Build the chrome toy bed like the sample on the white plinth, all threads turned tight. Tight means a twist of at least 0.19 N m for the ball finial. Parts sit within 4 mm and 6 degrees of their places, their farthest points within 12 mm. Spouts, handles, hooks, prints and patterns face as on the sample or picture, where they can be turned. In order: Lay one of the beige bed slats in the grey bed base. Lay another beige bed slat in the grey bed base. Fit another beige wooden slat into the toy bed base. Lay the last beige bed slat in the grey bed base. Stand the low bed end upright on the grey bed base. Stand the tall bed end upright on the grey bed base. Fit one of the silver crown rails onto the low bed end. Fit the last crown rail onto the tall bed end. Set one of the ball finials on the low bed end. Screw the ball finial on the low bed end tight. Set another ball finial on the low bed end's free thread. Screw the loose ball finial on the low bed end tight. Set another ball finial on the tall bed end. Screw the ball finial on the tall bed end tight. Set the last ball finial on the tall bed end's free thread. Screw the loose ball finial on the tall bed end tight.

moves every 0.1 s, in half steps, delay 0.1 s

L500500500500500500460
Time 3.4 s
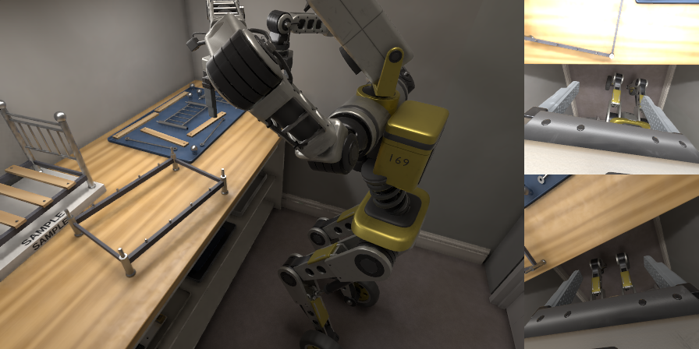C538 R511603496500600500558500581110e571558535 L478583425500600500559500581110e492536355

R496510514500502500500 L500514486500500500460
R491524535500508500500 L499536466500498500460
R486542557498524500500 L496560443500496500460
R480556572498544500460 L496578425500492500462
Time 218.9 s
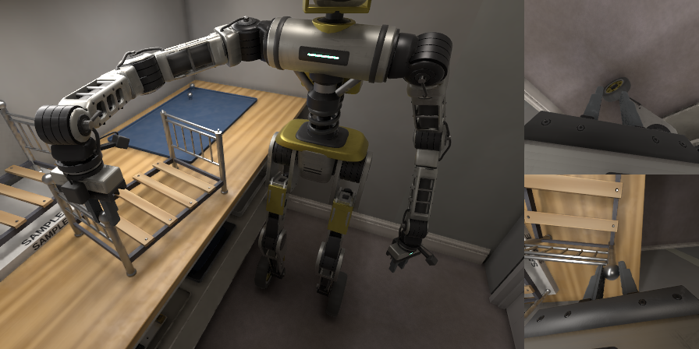C538 R420613355500600500589500455025e426563427 L620733410500600500407500463030e625615444

R500502500500610500500
R500502500500610500500
R500502500500610500500
R500502500500610500500
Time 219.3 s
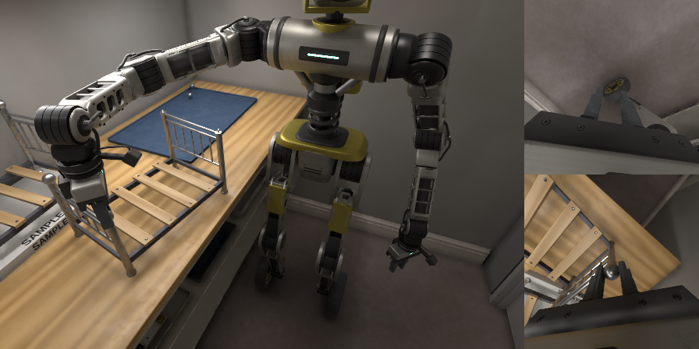C538 R420613355500600500527500404025e426565427 L620733410500600500407500463030e625615444

R500502500500610500500
R500502500500610500500
R500502500500612500500
R500502498502612500500
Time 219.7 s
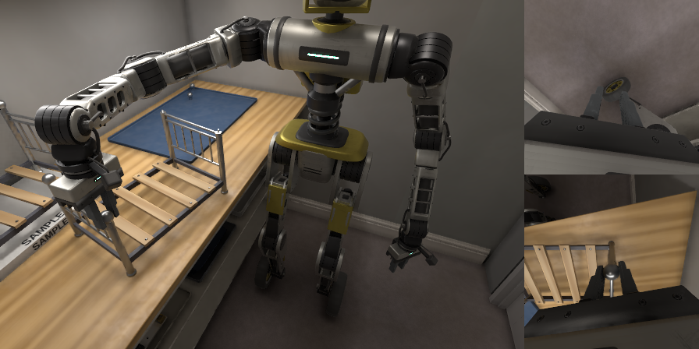C538 R420613355500600500447500415025e426566427 L620733410500600500407500463030e625615444

R500502500502602500500
R500502500500564500500
R500502500500524500500
hold
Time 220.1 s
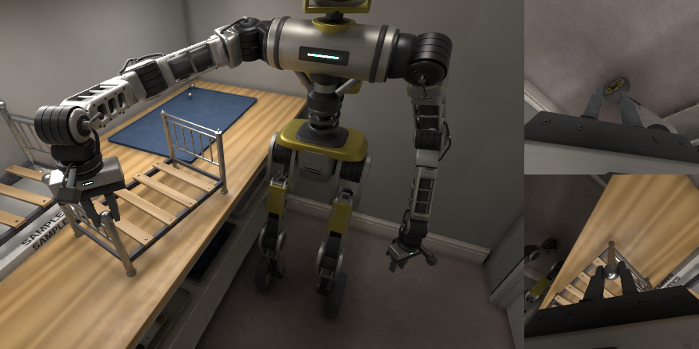C538 R420613355500600500409500459025e427567427 L620733410500600500407500463030e625615444

hold
R500502500500510500500
R500502500500518500500
R500502500500518500500
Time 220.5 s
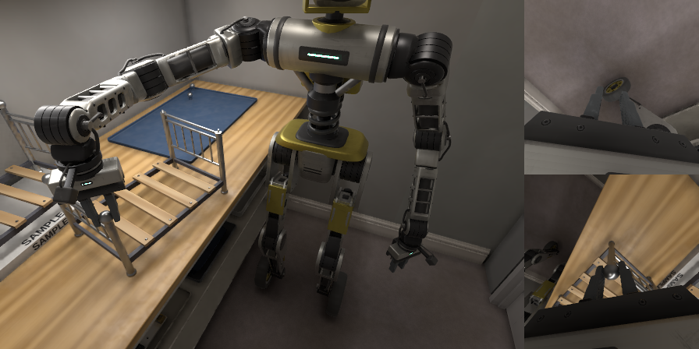C538 R420613355500600500407500463025e427567427 L620733410500600500407500463030e625615444

R500502500500516500500
hold
hold
R500502500500504500514
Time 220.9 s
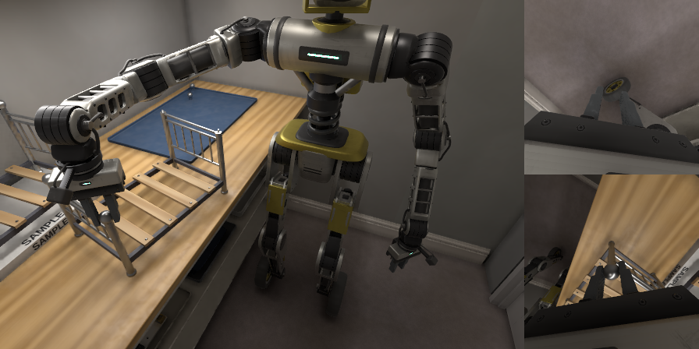C538 R420613355500600500405500470025e427567427 L620733410500600500407500463030e625615444

hold
hold
hold
R500494500
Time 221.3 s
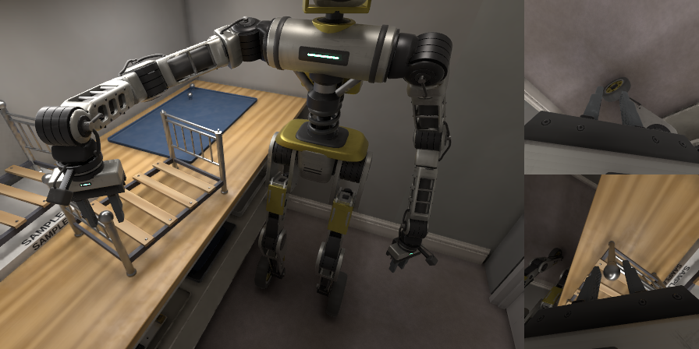C538 R420613355500600500404500472039e427567427 L620733410500600500407500463030e625615444

R498472502
R491450507502496500500
R467444532504482501500
R444450557506464503500
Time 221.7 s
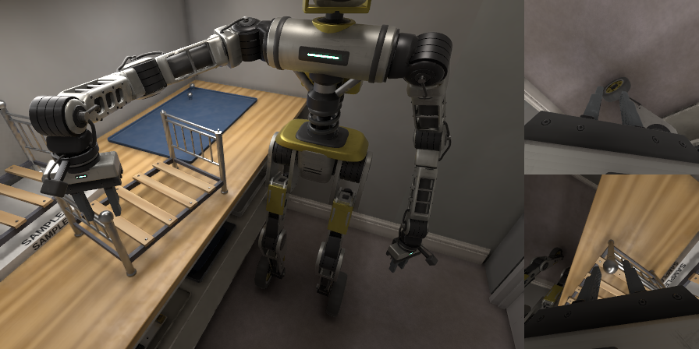C538 R418606357500600501405500469039e425563428 L620733410500600500407500463030e625615444

R437466566506446503500
R443482561506432501500
R452494556508426501500
R454498554508426501506
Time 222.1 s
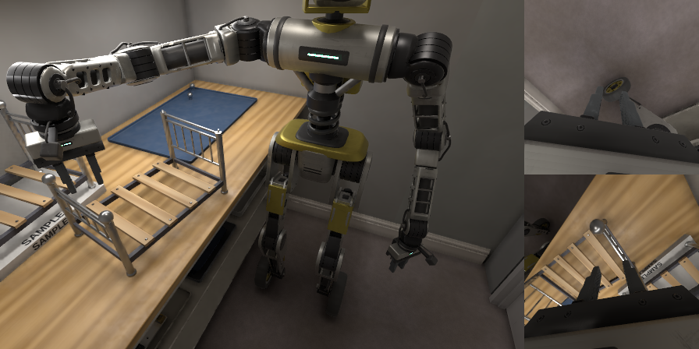C538 R405600371497600504427501432039e420560439 L620733410500600500407500463030e625615444

R454500554508428499500
R456504557508428497500
R458506557508426497500
R458510557508426497500
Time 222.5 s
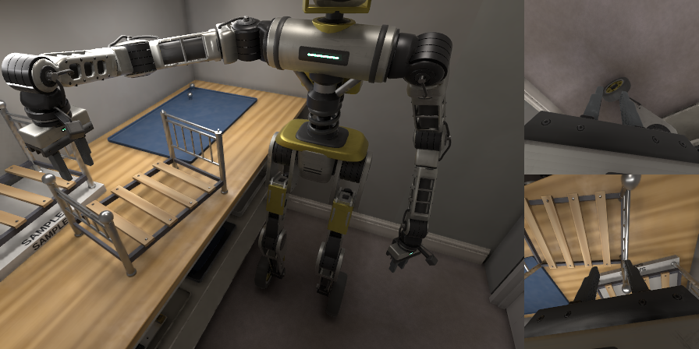C538 R396600383495600508473506404045e416559448 L620733410500600500407500463030e625615444

R460512555508428497500
R460512555509428495500
R462514555509428495500
R467514554507432495500
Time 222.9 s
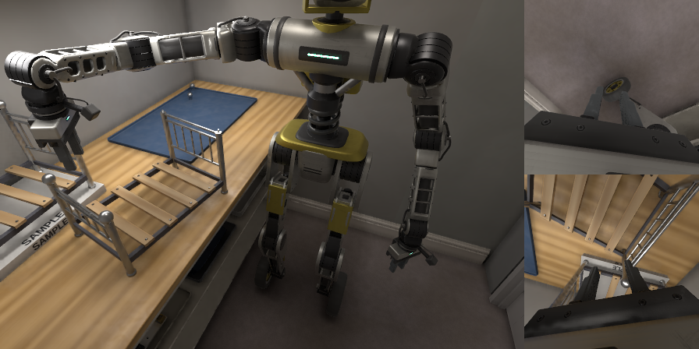C538 R387602395493599511528512405045e415559458 L620733410500600500407500463030e625615444

R474512545505446495500
R480510532505460495500
R490506515502478498500
hold
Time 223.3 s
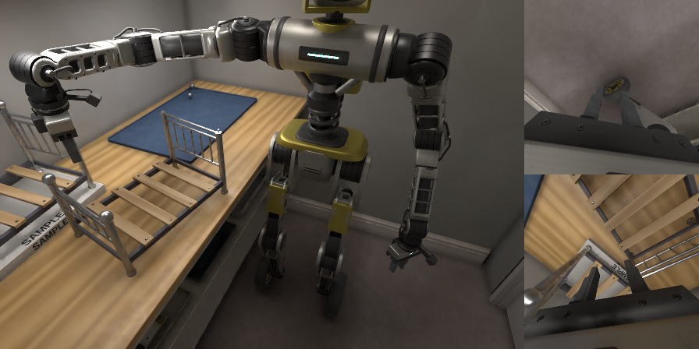C538 R382605404492599512561514422045e414558464 L620733410500600500407500463030e625615444

hold
hold
R500500500
B499500500
B493500500
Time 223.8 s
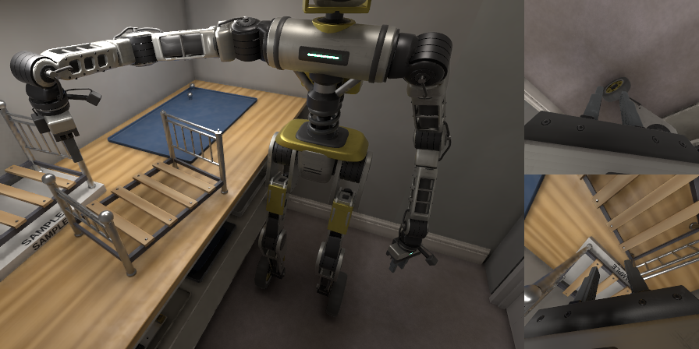C538 R382605404492599511561514422045e414558464 L620733410500600500407500463030e625615445

B481500500
B467500500
R501496504 B455500501
B447500501
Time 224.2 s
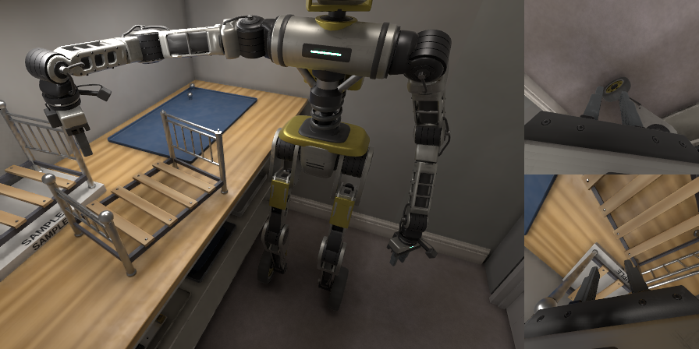C538 R387605416492599511561514422045e419558476 L625733422500600500407500463030e630615456

B441500501
B439500501
B440500501
B445500501
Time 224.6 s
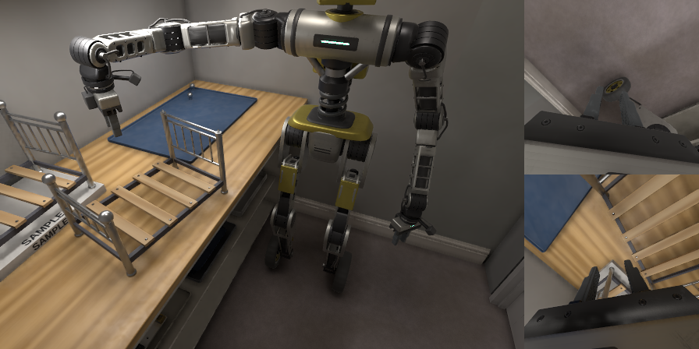C538 R398605440492599511561514422045e430558500 L636733447500600500407500463030e641615481

B452500500
B462500500
B474500500
B488500500
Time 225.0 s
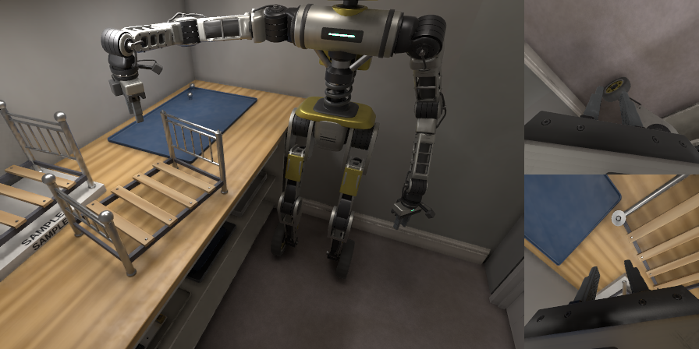C538 R405605456492599511562514422045e436558516 L643733463500600499407500462030e647615497

B498500495
B502500484
B501500470
R499500504 B500500456
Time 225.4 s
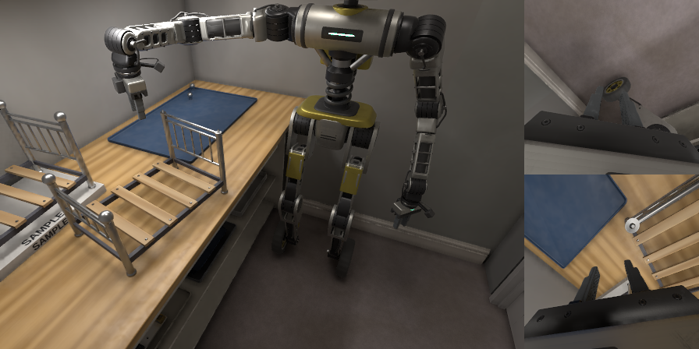C538 R402605464492599512558514420045e437558522 L641733459500600500406500467030e647615494

R499500504 L500500500 B499500444
R499500504 B499500436
B500500431
L500500500 B500500428
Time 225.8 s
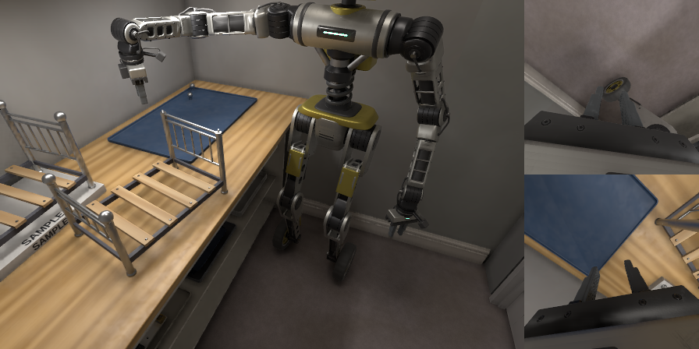C538 R397605496495599513542514410045e442558547 L630733446500600500401500485030e643615479

B500500429
B500500433
L500500500 B500500441
B500500450
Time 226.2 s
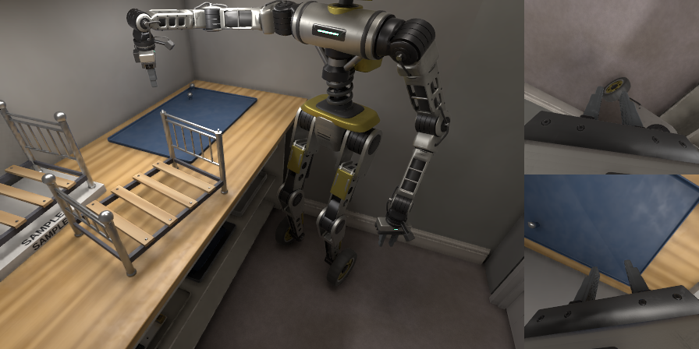C538 R398605531497599513522514404045e453558572 L616733435500600500400500506030e635615464

R498500498 B500500462
B500500476
L502500502
R501500496
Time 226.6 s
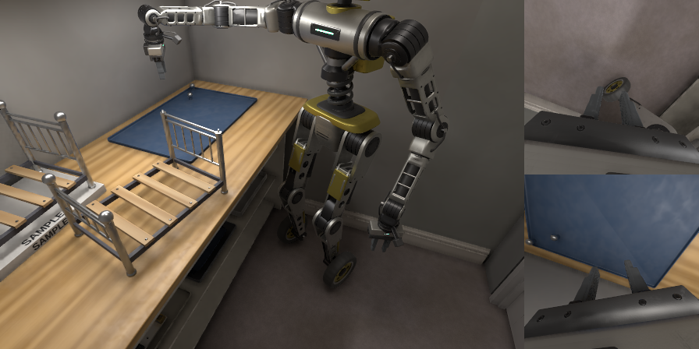C538 R400605545499599514515514402045e458558581 L610733431500600500401500514030e631615459

hold
hold
hold
R503514525500488500500
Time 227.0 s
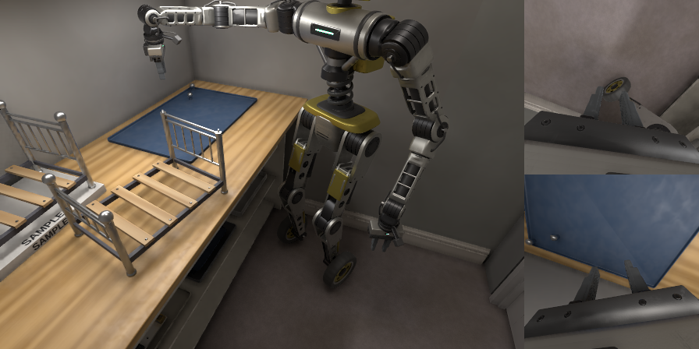C538 R400605544499599514515514402045e458558580 L610733431500600500401500513030e631615459

R505528551498474500500
R508532564498454500500
R506532561496436499500
R504532559496428497500
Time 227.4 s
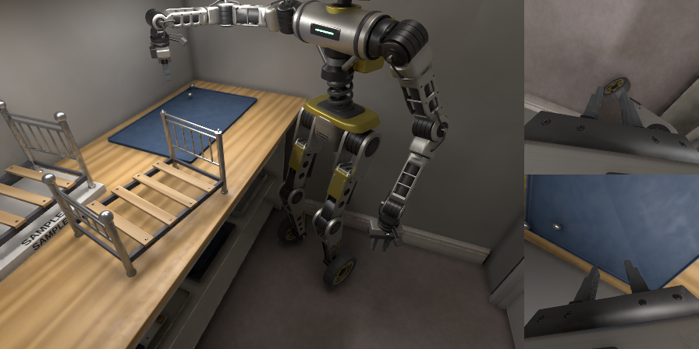C538 R401612556495599511546512412045e464558590 L610733431500600500401500513030e631615459

R504532559497428496500
R506532559499426496500
R506532559498426498500
R506530559499426496500
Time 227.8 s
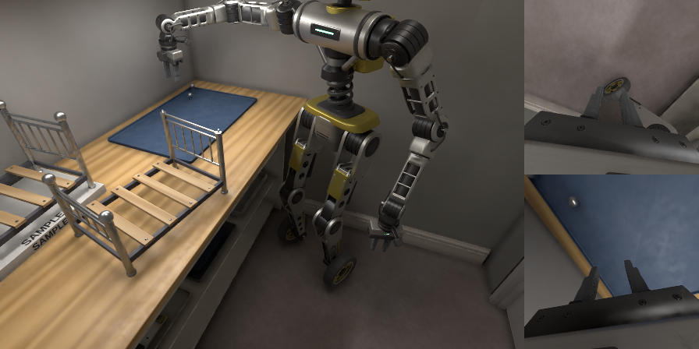C538 R403619569493600505586509449045e471555598 L610733431500600500401500513030e631615459

R506530559499426496500
R506532559499426496500
R508532558499426494500
R508532558501426494500
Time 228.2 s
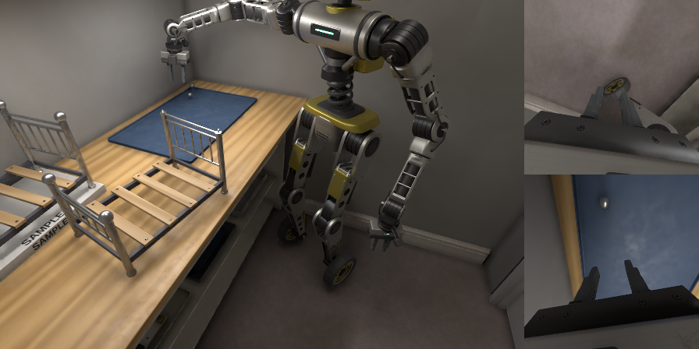C538 R404626582495600500600505502045e474554601 L610733431500600500401500513030e631615459

R508532558501426496500
R506532559501426496500
R506532559503426496500
R508534562503428496500
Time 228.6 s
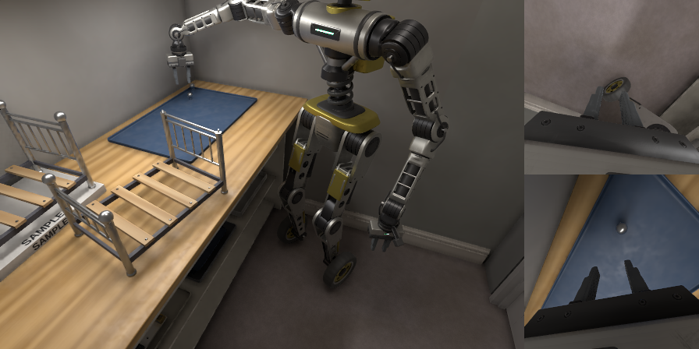C538 R406633595498600499584502555045e475554602 L610733431500600500401500513030e631615459

R508536562503434496500
R507538553502454498500
R505536539502474500500
R503520523
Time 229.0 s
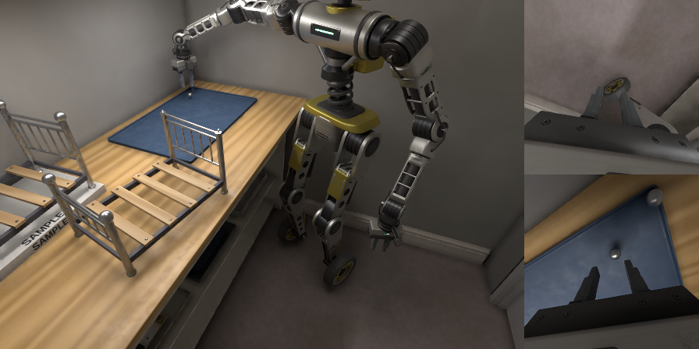C538 R408641606500600500559500580045e474557600 L610733431500600500401500513030e631615459

hold
R500500500
hold
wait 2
R498500498
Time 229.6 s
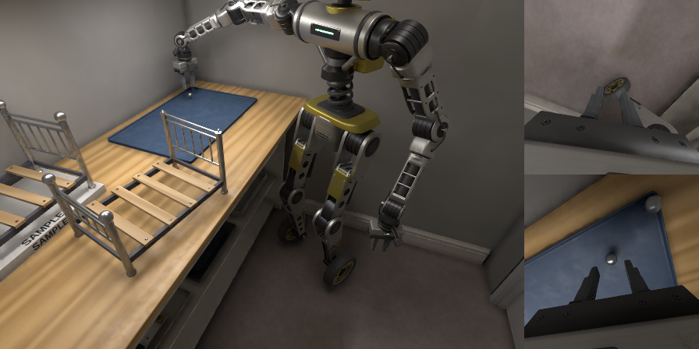C538 R408642607500600500559500581045e473557600 L610733431500600500401500513030e631615459

hold
hold
R500500500
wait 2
R500522500
R500544500500498498500
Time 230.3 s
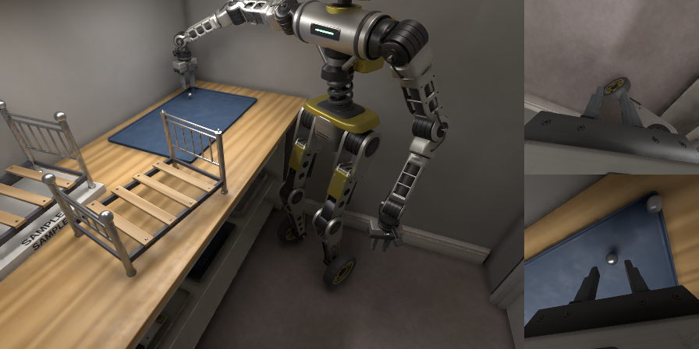C538 R407642607500600500559500581045e473558600 L610733431500600500401500513030e631615459

R500550500
R500546500
R500534500
R502522500
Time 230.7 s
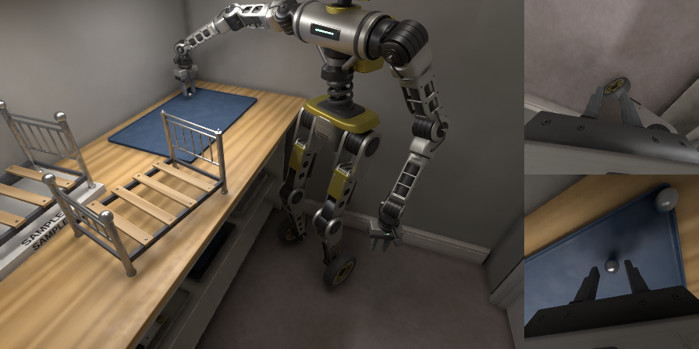C538 R408653607501600500558499581045e470564596 L610733431500600500401500513030e631615459

R500508500
hold
hold
R500500500500500500460
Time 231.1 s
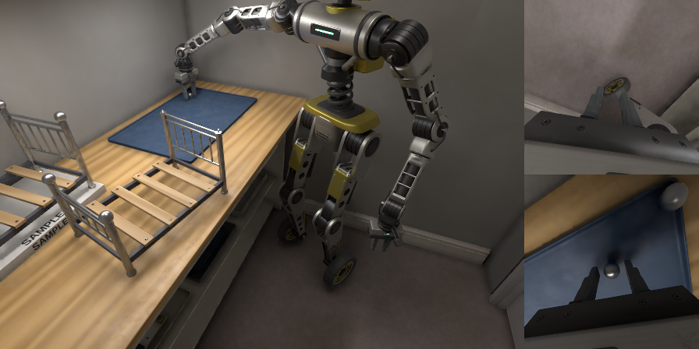C538 R408654607501600500558499581045e470565595 L610733431500600500401500513030e631615459

R500500500500500500460
R500500500500500500460
hold
hold
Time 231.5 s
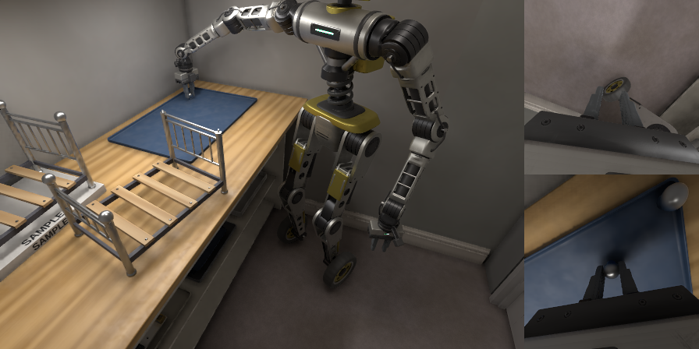C538 R408654607501600500558499581025e470565595 L610733431500600500401500513030e631615459

hold
R500482498
R501462490
R505456466498498502500
R507460436498494502500
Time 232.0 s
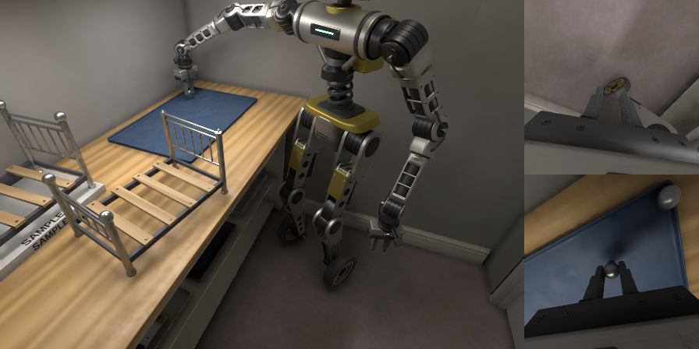C538 R408648603500600500557500582025e472560599 L610733431500600500401500513030e631615459

R508458410498486502500
R510454394498478502500
R511454386498472502500
R511454384496466501500
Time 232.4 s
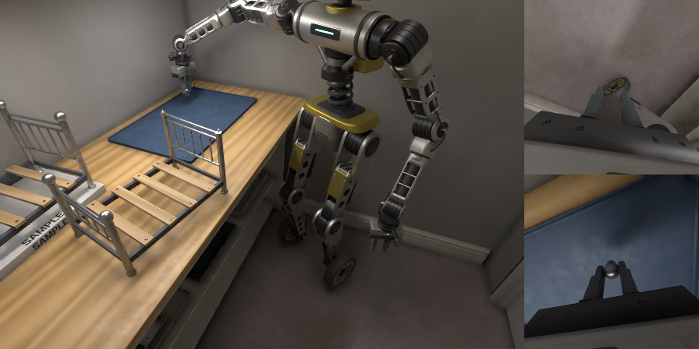C538 R410638581498600499544502590025e474555601 L610733431500600500401500513030e631615459

R511454384496464503500
R511454386497464504500
R511454386497462504500
R511454386498462502500
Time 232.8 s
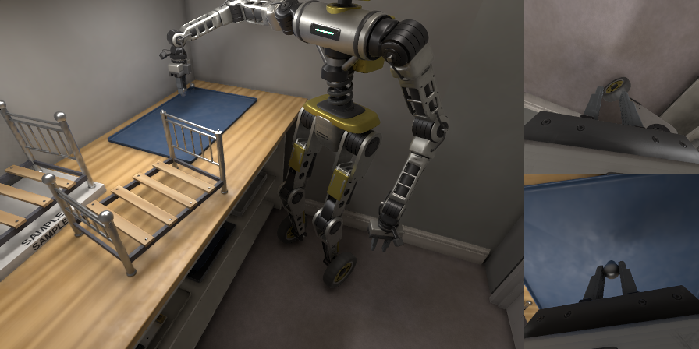C538 R412628556496600496517505598025e472556599 L610733431500600500401500513030e631615459

R511454386500464502500e464508465
R513454387500464502500e462508455
R511452386500462502500
R513456387502462502500
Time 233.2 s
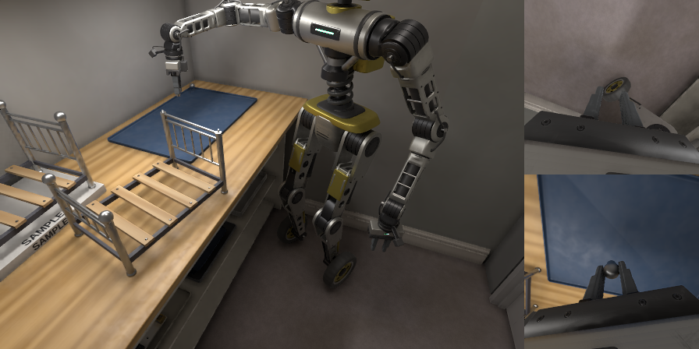C538 R415618532496600495489505599025e464559589 L610733431500600500401500513030e631615459

R513454387502464502500
R513454387502466500500
R513454387504464499500
R513456385504464499500
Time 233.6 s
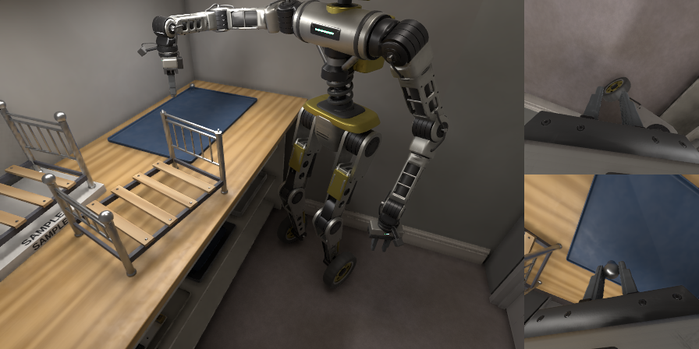C538 R417607507497600496462502593025e454561571 L610733431500600500401500513030e631615459

R513456387502464498500
R513456387502466498500e478476392
R513458387504468499500e487472385
R513458387502470498500
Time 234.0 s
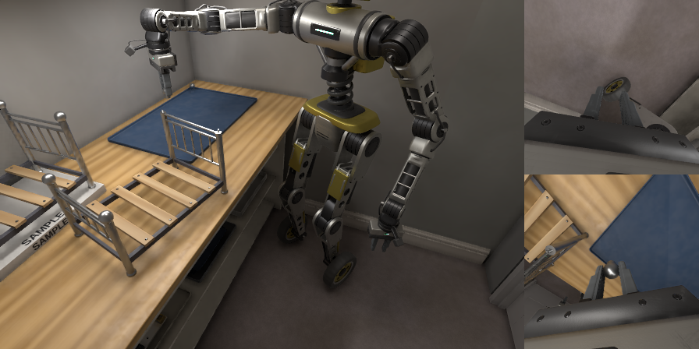C538 R420598482499600499439501580025e449557547 L610733431500600500401500513030e631615459

R512462393502478498500
R511468405502486500500
R509488435500492500500
R505504464
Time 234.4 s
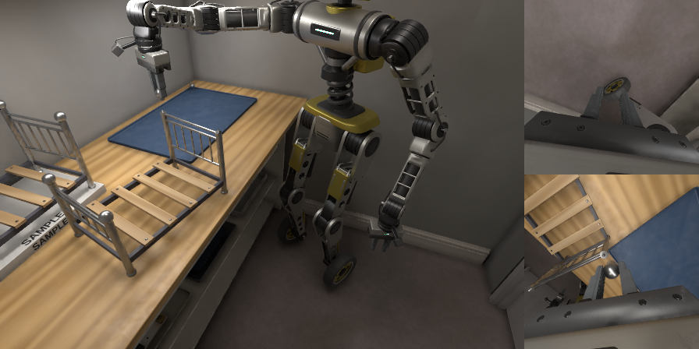C538 R422592461500600500430500571025e451552526 L610734431500600500401500513030e631615459

R500508486
hold
hold
hold
hold
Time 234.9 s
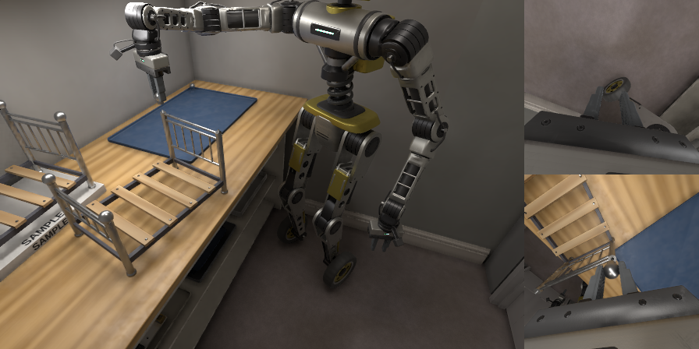C538 R422593460500600500430501571025e452552524 L610733431500600500401500513030e631615459

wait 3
R502498502
hold
R500500500
hold
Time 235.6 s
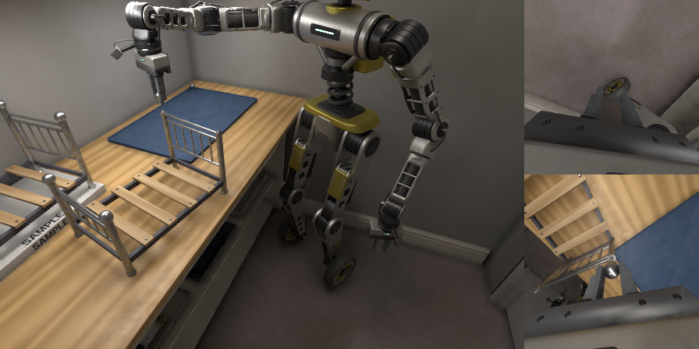C538 R422593460500600499430501571025e452552524 L610733431500600500401500513030e631615459

R500502498
R500506500
R500510500
R500512500
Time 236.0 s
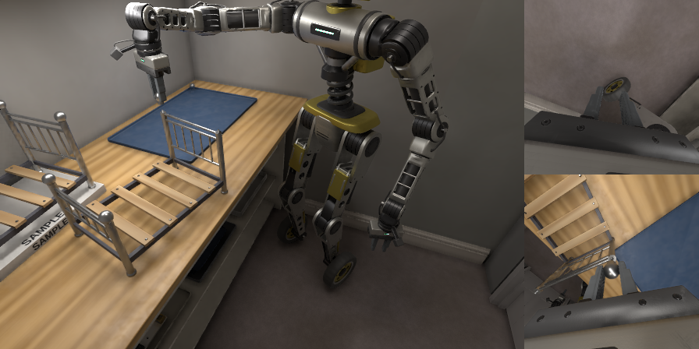C538 R422594460500600500430501571025e452553524 L610733431500600500401500513030e631615459

R500512500502500500500
R500512500
R500512500
R500512500
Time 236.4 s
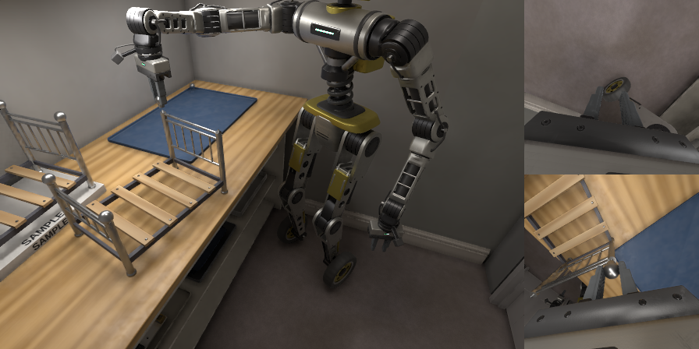C538 R422596460500600500430500571025e452554524 L610733431500600500401500513030e631615459

R500510500
R500508500
R500508500
R500508500
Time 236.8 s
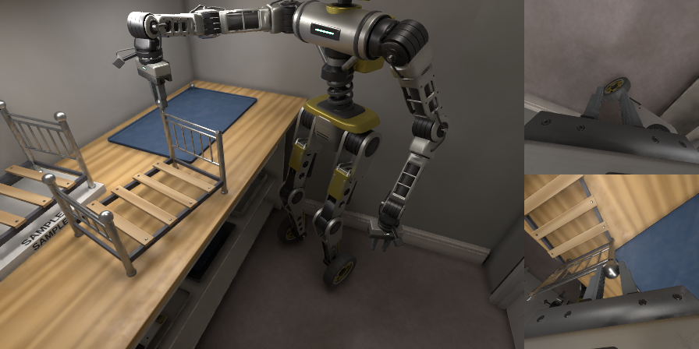C538 R422598460500600500430500571025e452555524 L610733431500600500401500513030e631615459

R500508500
R500508500
hold
R500508500
